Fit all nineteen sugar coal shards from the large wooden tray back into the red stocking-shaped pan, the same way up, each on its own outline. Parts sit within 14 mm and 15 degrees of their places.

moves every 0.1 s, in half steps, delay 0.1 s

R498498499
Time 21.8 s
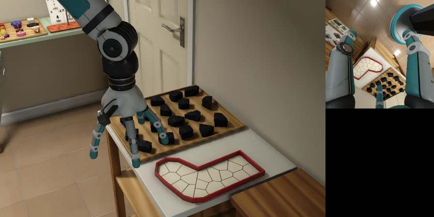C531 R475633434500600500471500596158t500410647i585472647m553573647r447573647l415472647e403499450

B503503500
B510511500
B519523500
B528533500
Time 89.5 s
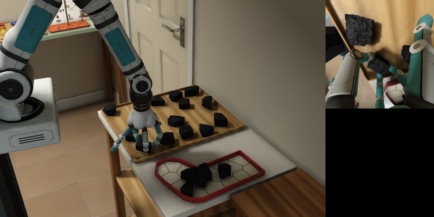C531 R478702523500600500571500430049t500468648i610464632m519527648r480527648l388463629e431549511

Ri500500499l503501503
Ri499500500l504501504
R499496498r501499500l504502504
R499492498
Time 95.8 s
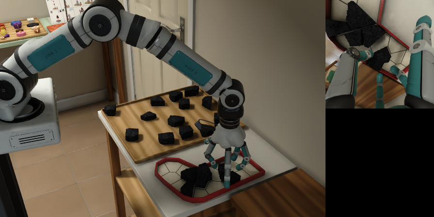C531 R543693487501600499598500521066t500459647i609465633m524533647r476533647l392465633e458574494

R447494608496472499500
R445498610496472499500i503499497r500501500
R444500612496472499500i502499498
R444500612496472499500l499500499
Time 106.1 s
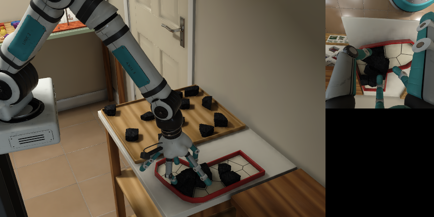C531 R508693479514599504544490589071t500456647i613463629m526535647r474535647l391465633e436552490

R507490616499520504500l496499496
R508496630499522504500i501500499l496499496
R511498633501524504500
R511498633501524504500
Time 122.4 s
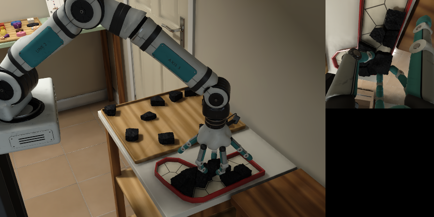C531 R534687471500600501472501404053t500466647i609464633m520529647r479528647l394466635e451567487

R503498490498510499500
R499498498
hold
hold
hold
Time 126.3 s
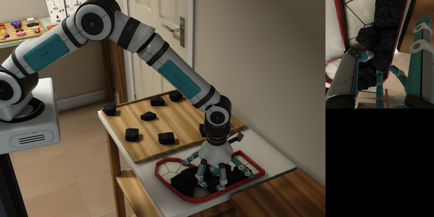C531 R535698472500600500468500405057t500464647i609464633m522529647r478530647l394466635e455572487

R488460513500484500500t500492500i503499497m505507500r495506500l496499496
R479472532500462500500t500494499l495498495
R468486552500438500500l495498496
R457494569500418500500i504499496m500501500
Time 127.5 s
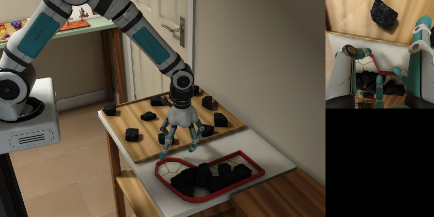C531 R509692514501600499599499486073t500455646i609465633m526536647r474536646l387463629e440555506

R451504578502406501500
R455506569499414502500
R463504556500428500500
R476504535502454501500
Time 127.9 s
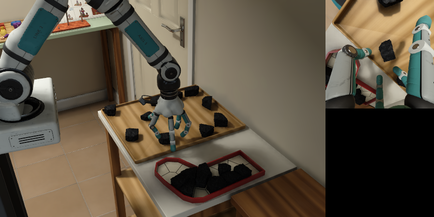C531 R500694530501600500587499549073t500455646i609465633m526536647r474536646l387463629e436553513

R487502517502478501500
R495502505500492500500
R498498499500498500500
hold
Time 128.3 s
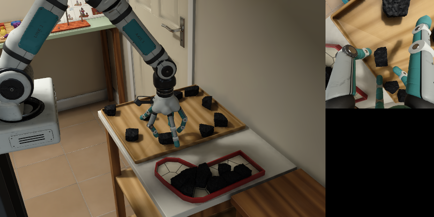C531 R498694532501600500582499558073t500455646i609465633m526536647r474536646l387463629e436553515

hold
hold
hold
R499500496
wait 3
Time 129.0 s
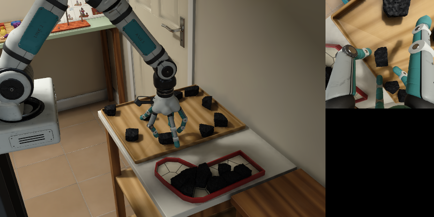C531 R498694532501600500582499557073t500455646i609465633m526536647r474536646l387463629e436553514

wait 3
R501506498t500503500m498497499r502498500
R501516498t500505500m497495499r503497500
R501524498m497496500
R500526500t500505500m498496500r503497500
R498520499t500505500m498497500r502497500
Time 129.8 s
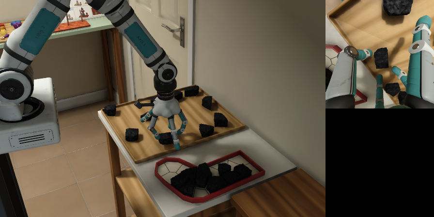C531 R499699532500600500582500557063t500461646i609465633m523532646r476533646l387463629e439555515

R499512498m497496500r502497500
Rt500505500r502497500
R499500498t500504500m497497500r502497500
Rt500504500m497496500r502497500
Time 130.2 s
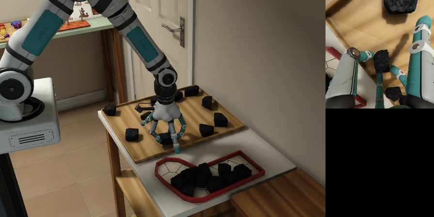C531 R499701532501600500582499557055t500466646i609465633m521529646r478530646l387463629e440556516

Rt500505500r502497500
Rt500499500m501500500r502497500
Rt500501499m499499499r501500500
R498496499t500502499i503499498m498498499r501499500l503501503
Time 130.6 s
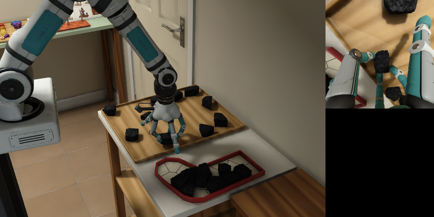C531 R499701532501600500582499557051t500467647i609465633m520528647r480528647l387463629e440556516

R499492498i502499499l504501504
R501478498499502502500i501500499
R505462495499504502500i499500501
R523450483500512500500m499498499r501499499
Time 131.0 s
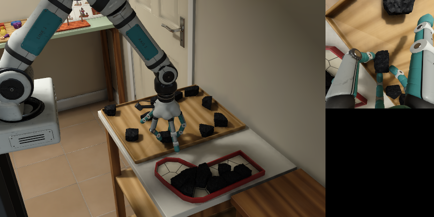C531 R499697532500600500583500556051t500468647i609465633m519527647r480528647l390464632e438554515

R545448468502522499500
R577454452502536501500
R601462437500548500500
R614476428500554500500
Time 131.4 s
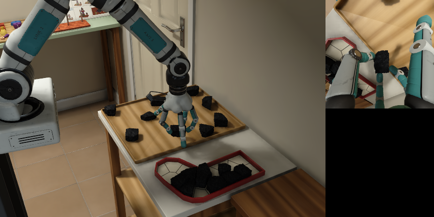C531 R515687522500600500594500533051t500468647i609464633m519527646r480528646l391464633e441556509

R617488425500556500500
R617494423500558500500
R617496425498558499500
R611498430499554498500
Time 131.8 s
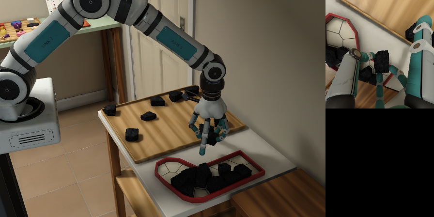C531 R544686504499600500599501485051t500468647i609464633m519527646r480528646l391464633e454569503

R606500434499550498500
R594498442501544498500
R581498451501540498500
R562496460499532498500
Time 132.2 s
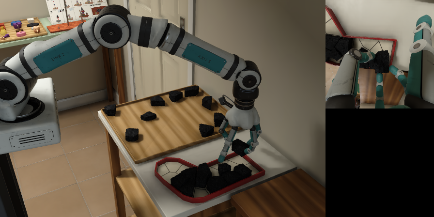C531 R562686493499600501590501456051t500468647i609464633m519527646r480528646l391464633e466589497

R539498475499518498500
R518498488499508498500
R505496497
hold
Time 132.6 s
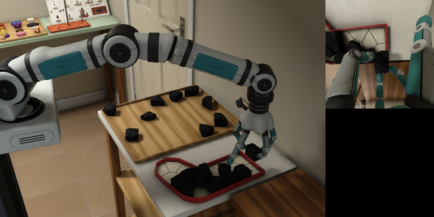C531 R568686489500600500586500448051t500468647i609464633m519527646r480528646l391464633e469597495

R498498501
hold
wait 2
R498496501
hold
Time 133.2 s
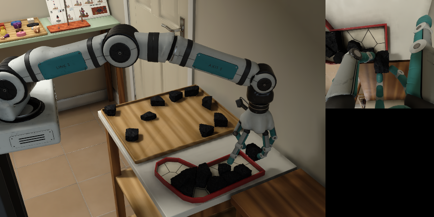C531 R568686490500600500586500448051t500468647i609464633m519527646r480528646l391464633e469597495

R496498501
hold
hold
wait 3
R498510501500492500500
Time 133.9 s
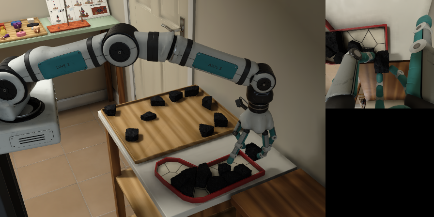C531 R568686490500600500586500448051t500468647i609464633m519527646r480528646l391464633e469597495

R498522501500486500500
R498528501500490500500
R498524499
R498522499
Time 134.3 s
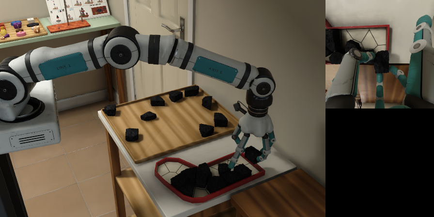C531 R568691490500600500589500454051t500468647i609464633m519527646r480528646l391464633e470599496

R496520499
R496518499
R496514499
R496510499501502498500
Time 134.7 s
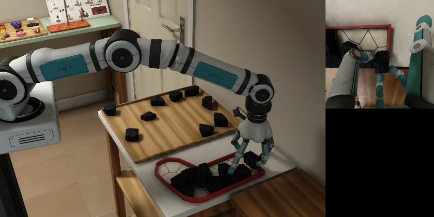C531 R567695490500600500589500454051t500468647i609464633m519527646r480528646l391464633e470601495

R494508498
R494508498500500500500
R496512499
R498514499
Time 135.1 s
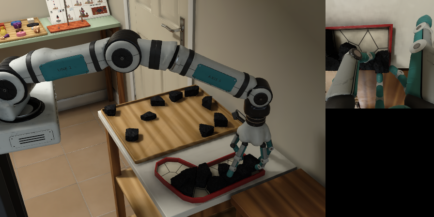C531 R567698490500600500589500454051t500468647i609464633m519527646r480528646l391464633e470602495

R500512500
R500508500
R500506500
hold
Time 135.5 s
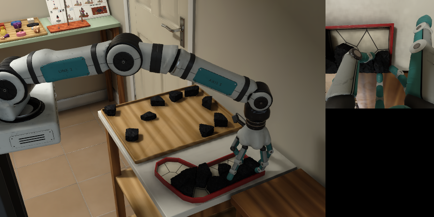C531 R567701490500600500589500454051t500468647i609464633m519527646r480528646l391464633e471604495

R498500499
hold
hold
Rm500499500
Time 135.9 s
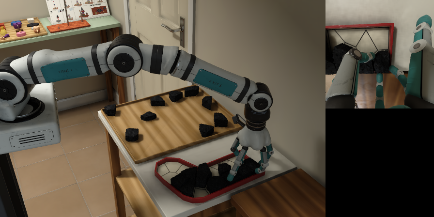C531 R567701490500600500589500454051t500468647i609464633m520527646r480528646l391464633e471604495

R496500499t500501500
R496498499t500499500m500501500r500501500
R498492499m500501500r499501500
R498478501t500499500m500501500r499501500
R493464502500502500500t500499500m501501500r499501500
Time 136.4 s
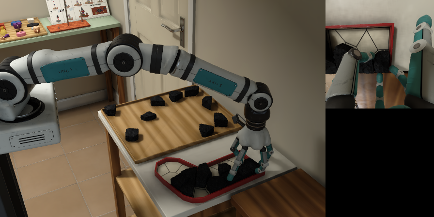C531 R567700490500600500589500454053t500467647i609464633m520528647r479529646l391464633e471603495

R474458512500506500500t500495500i501500499m502503500r498503500l499500499
R453462521500508500500t500492500i502499498m504506500r496506500l498500498
R432472532500512500500t500490500i503499497m506508500r494508500l497499497
R417486541502516501500t500491500m506508500r494508500
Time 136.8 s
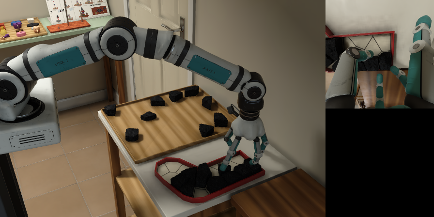C531 R558692494500600500586500448066t500459647i609464633m524533647r476534646l392465633e465587497

R405494548502518501500t500494500i504499496m504505500r496505500
R393496553499518502500l496499496
R387498555499520502500
R386498557500520500500i503499498
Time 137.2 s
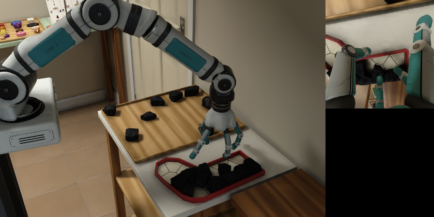C531 R536692505501600500577499437078t500453647i609464632m527538647r472539646l390464632e454568503

R384498557501520502500
R385498555501522502500i503499497
R387500555501522502500
R387500555499520502500
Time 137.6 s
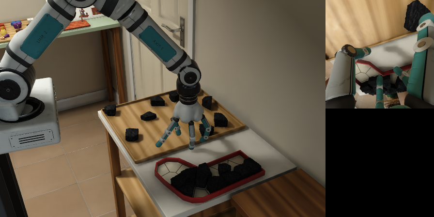C531 R511692518501600500566500425078t500453647i612463630m527538647r472539646l390464632e441556508

R387498555499520502500
R387498555502520501500
R387500555502520501500
R387504555501520502500
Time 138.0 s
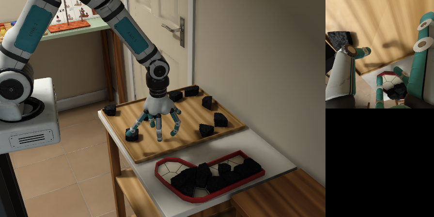C531 R483692532501600500552500415078t500453647i612463629m527538647r472539646l390465632e427547513

R396506550501520502500
R410506543502518501500
R436504531502512501500
R463502515
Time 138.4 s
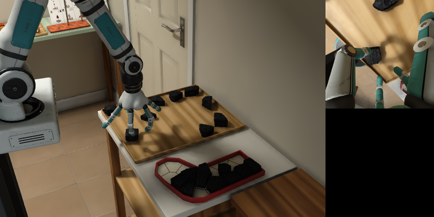C531 R467693540501600500542500409078t500453647i612463629m527538647r472539646l390465632e419544517

R484502504501502502500
hold
R500498500500500500500
hold
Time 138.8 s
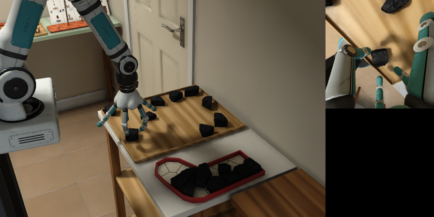C531 R465694541500600500541500409078t500453647i612463629m527538647r472539646l390465632e418544517

R499498498
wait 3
R501500496
hold
hold
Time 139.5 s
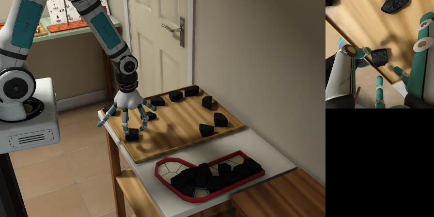C531 R465694541500600500542500409078t500453647i612463629m527538647r472539646l390465632e419544517

hold
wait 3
R497510497t500504500m498497500r502498500
R497522495t500505500m497496500r503496500
R499528496t500506500m497496500
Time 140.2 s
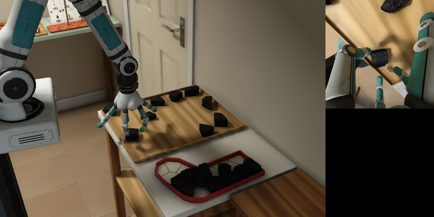C531 R465696541500600500542500409073t500456647i612463629m526536647r473537646l390465632e421545518

R501530498500500500500t500506500m497496500r503496500
R499524498t500506500m497496500r503496500
R499516498t500506500m497496500
R499506498t500506500m497496500r503496500
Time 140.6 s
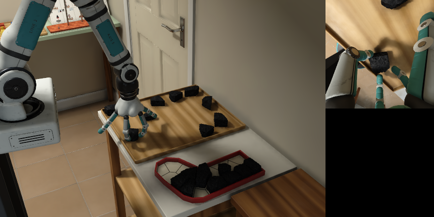C531 R465702541500600500542500409061t500463647i612463629m523532647r476533646l390465632e425548521

Rt500506500m497496500r502496500
Rt500506500m497496500r502496500
Rt500502499m499499499r500499500l497499497
Rt500503498i498501502m499498499r501499499l498499498
Ri496502504l499500499
R499498498i495502504l500500499
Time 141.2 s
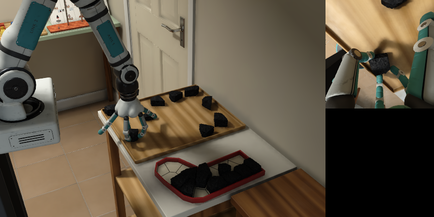C531 R465702541500600500542500409056t500467647i612464630m521530647r478531647l391465633e425548521

R499492498i496501503
R499476498
R500462494500496500500i498500501l498499498
R509452480500480500500
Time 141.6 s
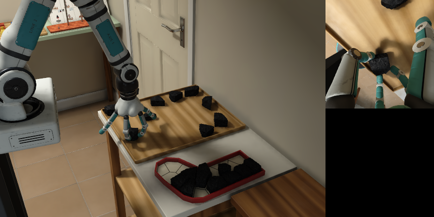C531 R465699541500600500542500409056t500467647i607465634m521530647r478531646l394466636e422546519

R519448466500464500500
R530454448500444500500
R540462434500428500500
R543476429500422500500
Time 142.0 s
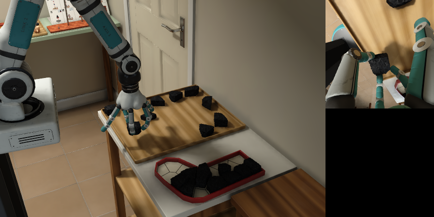C531 R472688530500600501575500433056t500467646i605465635m521530647r478531646l395466636e417542511

R543488431498422499500
R541494430498422499500
R543496429498420499500
R544498427500420500500
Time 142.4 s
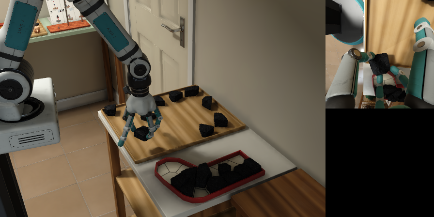C531 R480686517500600501598500479056t500467646i605465635m521530647r478531646l395466636e420543506

R544500427500418500500
R544500427499418498500
R544500427499418498500
R542498426498416499500
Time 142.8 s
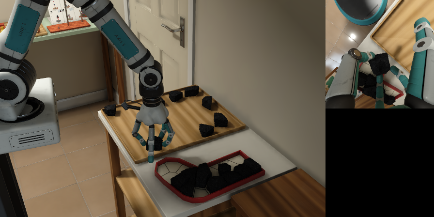C531 R490687501500600501592500540056t500467646i605465635m521530647r478531646l395466636e426546500

R541498428498420499500
R537498435499428498500
R527498453499446498500
R515498473498468499500
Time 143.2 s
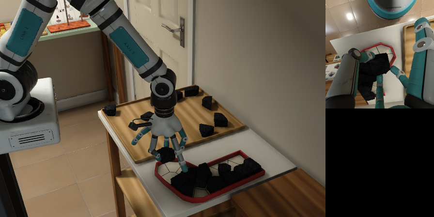C531 R499687487500600501556500583056t500467646i605465635m521530647r478531646l395466636e431549494

R507498489500486500500
hold
hold
hold
